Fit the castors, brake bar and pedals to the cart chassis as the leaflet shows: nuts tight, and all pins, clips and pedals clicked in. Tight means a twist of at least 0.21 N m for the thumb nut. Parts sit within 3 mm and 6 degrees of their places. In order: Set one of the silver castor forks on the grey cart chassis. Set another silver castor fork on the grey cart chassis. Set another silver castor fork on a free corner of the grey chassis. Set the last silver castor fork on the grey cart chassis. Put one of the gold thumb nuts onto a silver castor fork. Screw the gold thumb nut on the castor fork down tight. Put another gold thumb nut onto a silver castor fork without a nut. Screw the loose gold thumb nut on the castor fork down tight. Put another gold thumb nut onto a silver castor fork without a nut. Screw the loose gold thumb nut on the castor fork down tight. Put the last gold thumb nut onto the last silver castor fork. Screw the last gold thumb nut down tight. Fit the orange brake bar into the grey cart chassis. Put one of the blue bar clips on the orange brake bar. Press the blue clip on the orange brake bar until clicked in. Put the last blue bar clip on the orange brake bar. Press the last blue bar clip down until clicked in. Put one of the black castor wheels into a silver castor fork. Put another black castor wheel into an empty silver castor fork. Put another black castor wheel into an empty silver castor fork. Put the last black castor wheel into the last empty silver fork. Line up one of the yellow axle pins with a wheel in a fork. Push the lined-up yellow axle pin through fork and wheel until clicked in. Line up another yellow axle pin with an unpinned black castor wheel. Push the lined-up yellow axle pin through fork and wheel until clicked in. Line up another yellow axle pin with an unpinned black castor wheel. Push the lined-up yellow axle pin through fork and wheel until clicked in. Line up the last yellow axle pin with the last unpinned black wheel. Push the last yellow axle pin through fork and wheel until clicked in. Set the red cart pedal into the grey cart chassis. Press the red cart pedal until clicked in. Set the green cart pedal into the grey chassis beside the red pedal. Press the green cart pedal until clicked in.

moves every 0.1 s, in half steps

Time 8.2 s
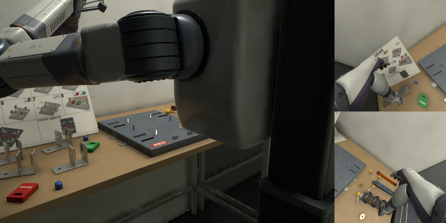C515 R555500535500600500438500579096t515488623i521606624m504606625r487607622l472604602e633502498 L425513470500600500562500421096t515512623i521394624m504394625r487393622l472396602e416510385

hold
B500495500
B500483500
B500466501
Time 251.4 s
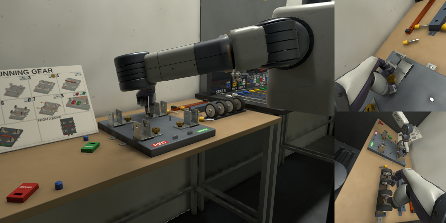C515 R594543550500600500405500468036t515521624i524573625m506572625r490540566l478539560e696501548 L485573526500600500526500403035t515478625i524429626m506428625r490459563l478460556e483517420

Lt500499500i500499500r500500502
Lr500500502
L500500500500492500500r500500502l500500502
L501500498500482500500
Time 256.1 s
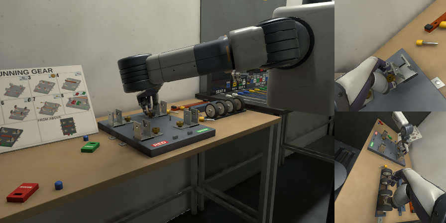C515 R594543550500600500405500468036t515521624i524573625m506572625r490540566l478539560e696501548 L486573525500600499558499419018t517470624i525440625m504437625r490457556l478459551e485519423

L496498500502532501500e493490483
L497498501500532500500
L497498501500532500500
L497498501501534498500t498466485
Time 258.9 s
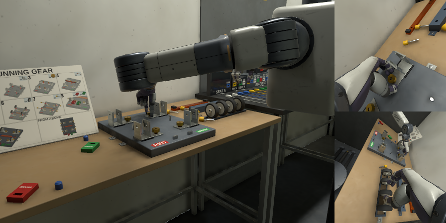C515 R594543550500600500405500468036t515521624i524573625m506572625r490540566l478539560e696501548 L485573525500600500526500403036t516480624i524428625m506429625r490459562l479461556e483517420

Lm501500500r500499503l500500502
Lr500500502l500500502
hold
L500500500500496500500l501500502
L500502500500486500500r500500502
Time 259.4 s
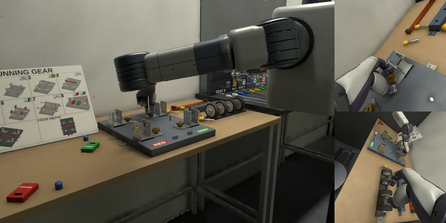C515 R594543550500600500405500468036t515521624i524573625m506572625r490540566l478539560e696501548 L485573525500600500527500404035t516478624i524428625m506429625r490459564l479461558e483517420

L500502500500472500500r500500502l500500502
L501502498500452500500r500501501l500500501
L502500501500436500500
L502500501500424500500e512504541
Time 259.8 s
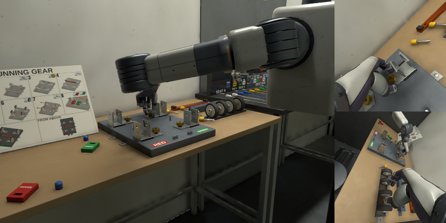C515 R594543550500600500405500468036t515521624i524573625m506572625r490540566l478539560e696501548 L485573525500600500553500415035t516478624i524428625m506429625r490460566l479461560e484519422

L501500503500418500500
L499500502499420502500
L500500500497432501500
L500500500498450499500
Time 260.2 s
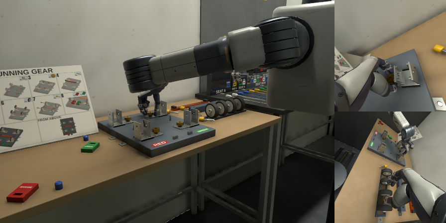C515 R594543550500600500405500468036t515521624i524573625m506572625r490540566l478539560e696501548 L485573526500600500588500452035t516478624i524428625m506429625r490460566l479461560e488520432

L498500499500468500500
L498500499500484500500
L500500500500492500500
L502500501500496500500
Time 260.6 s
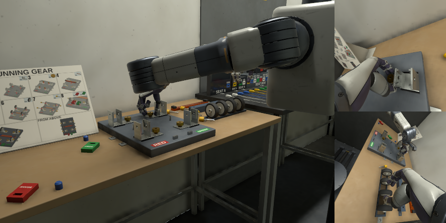C515 R594543550500600500405500468036t515521624i524573625m506572625r490540566l478539560e696501548 L485573525501600500594500467035t516478624i524428625m506429625r490460566l479461560e490521435

hold
hold
Lt499498500i500503500m500503500
Lt499496500i500505500m500505500
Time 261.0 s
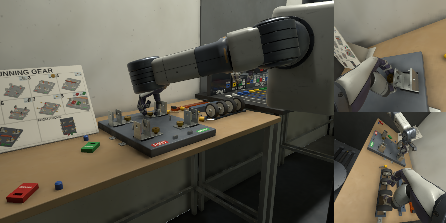C515 R594543550500600500405500468036t515521624i524573625m506572625r490540566l478539560e696501548 L485573526500600500595500467032t515477624i524430625m506430625r490460566l479461560e490521435

L498500499i500505500m500505500
Lt500496500i500505500m500505500
Lt500497500i500505500m500505500
Lt500497500i500505500m500505500
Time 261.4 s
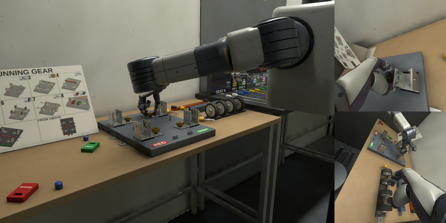C515 R594543550500600500405500468036t515521624i524573625m506572625r490540566l478539560e696501548 L485573525500600500595500467023t515474624i524437626m506435626r490460566l479461560e490521435

Lt500501500i500506500m500500499
Lt500497500i499502500m500503499
Lt501484495i498507497m499509496r500500498l500499498
L503502499t503474492i498511496m499513495r500500497l501500497
Lt502476492i498511496l501500497
Li498512496m500513495r500500497l501499497
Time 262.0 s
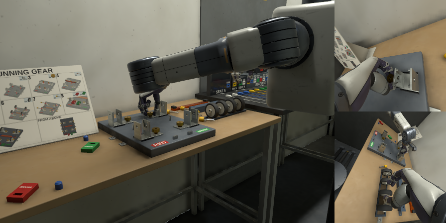C515 R594543550500600500405500468036t515521624i524573625m506572625r490540566l478539560e696501548 L485573526500600500595500467020t515471624i524438625m506436625r490460563l479461557e490521435

Lt502477492r500500497l501500498
Lt502474491i498514495m500515494l500500498
Lt503470488i497515494m499517492r500500497l500500498
Lt503469487i497516494m499518492l500500498
Lr500499497l500499498
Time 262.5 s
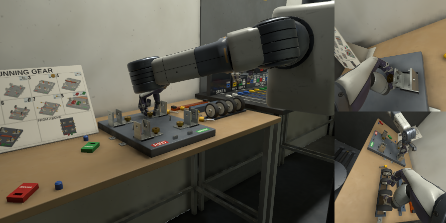C515 R594543550500600500405500468036t515521624i524573625m506572625r490540566l478539560e696501548 L485573526500600500594500467019t515471624i524439625m507436625r491460559l479460553e490521435

L499500497500508500500l500499498
L498500499500520500500e490488485
L498500499500528500500r499499499l500499499
L500500500500532500500t502470488l500499499
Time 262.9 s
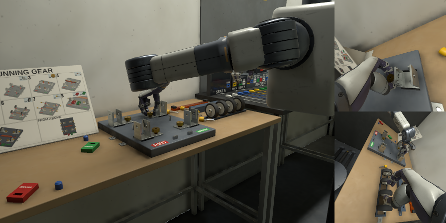C515 R594543550500600500405500468036t515521624i524573625m506572625r490540566l478539560e696501548 L485573525500600500589500455018t518471624i524439625m507437625r490459557l478459552e488520433

L500500500500532500500t500471489i497515495m498516493r499499499
L500500500500532500500t499469487i497516494m498516493r500499499
L500500500500532500500t498469487r500498499
L500500500500534500500t497469487
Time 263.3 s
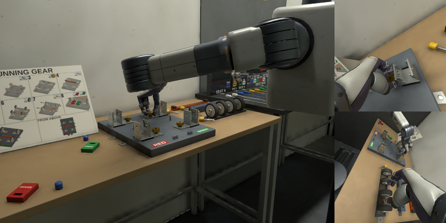C515 R594543550500600500405500468036t515521624i524573625m506572625r490540566l478539560e696501548 L485573525500600500578500437017t520470624i524439625m504438625r490457556l478458551e486519429

L500500500501534498500t496470487
L500500500501532498500
L500500500500532500500t494470487
L500500500500532500500
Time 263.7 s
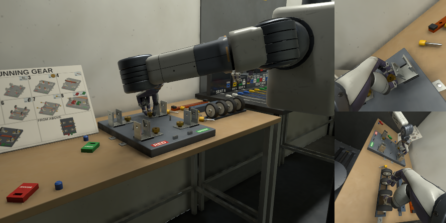C515 R594543550500600500405500468036t515521624i524573625m506572625r490540566l478539560e696501548 L485573525500600500562500422017t521470624i524439625m504438625r490457556l478458551e485519424

L498500499500528500500t492470488
L498500499500520500500
L498500499500514500500t490470487
L497500501500512500500
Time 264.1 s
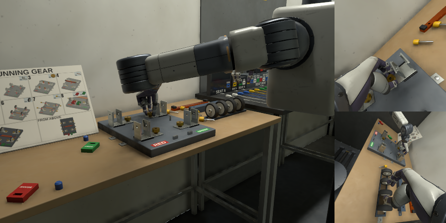C515 R594543550500600500405500468036t515521624i524573625m506572625r490540566l478539560e696501548 L485573525500600500552500415017t521470624i524439625m504438625r490457556l478458551e484519422

L497500501501512498500
L498500499500512500500t488470487m502515493
L498500499500512500500e497492496
L498500499500512500500
